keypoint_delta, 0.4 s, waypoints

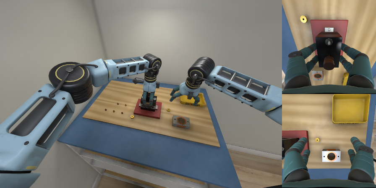R 227 390 397, 7 95 30, 97 0 -23, 108, tips 19 -62 131, 19 62 131, -19 62 131, -19 -62 131. L 46 423 429, 0 100 -1, 23 1 97, 50, tips 19 32 130, 19 -33 131, -19 -33 131, -19 33 131. Base. Camera 1384, 0 67 74, 100 0 0

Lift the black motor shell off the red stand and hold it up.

R492486494495499500504499498t500499500i500500500m500500500r500499500 L500485499496499487504499515t500480495i500532489m500532490r500470490 B500500500
